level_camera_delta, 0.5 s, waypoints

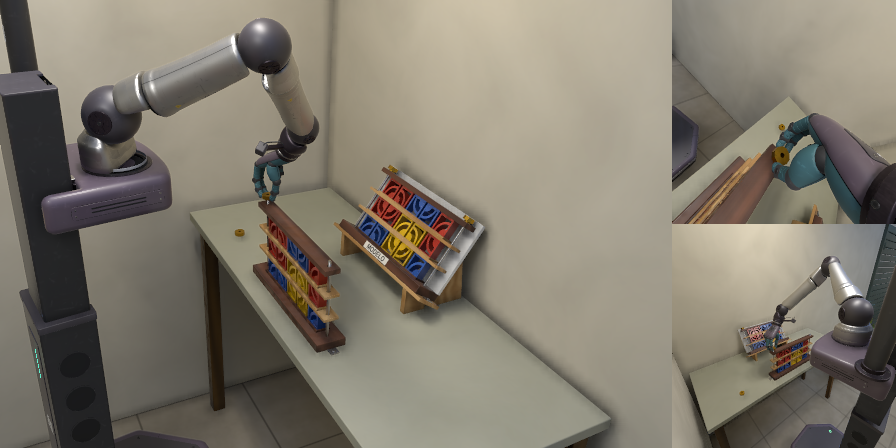R -146 726 1587, 0 100 0, -68 0 73, 21, tips 15 30 124, 24 65 125, 7 66 125, -10 43 56, -22 42 51. Base. Camera 960, 2 45 89, 100 -4 0

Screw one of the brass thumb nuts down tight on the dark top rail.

R500504500501501499486t502520493i499490497m499490496r500499500l501500500 B500501500
